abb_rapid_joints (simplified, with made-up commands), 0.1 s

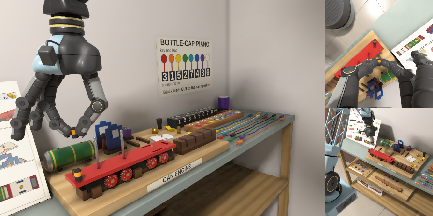R joints -16 40 12 102 -11 36 -20, 682 299 171, 5 5 -100, 58 81 7, 5, tips 0 -14 174, 30 95 176, 0 15 177, -30 94 176. Torso joints 595. Camera 229 402 280, 80 -57 -19, -59 -81 -6
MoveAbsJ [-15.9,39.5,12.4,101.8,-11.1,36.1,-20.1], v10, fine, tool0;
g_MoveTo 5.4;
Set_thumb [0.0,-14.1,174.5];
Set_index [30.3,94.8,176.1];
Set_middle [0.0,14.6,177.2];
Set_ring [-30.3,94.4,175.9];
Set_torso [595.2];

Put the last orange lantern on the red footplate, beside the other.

MoveAbsJ [-17.7,42.2,11.5,101.5,-11.1,33.9,-17.5], v200, fine, tool0;
g_MoveTo 0.0;
Set_thumb [0.0,9.8,162.6];
Set_index [30.3,94.6,176.1];
Set_middle [0.0,-25.2,153.5];
Set_ring [-30.3,94.4,175.8];
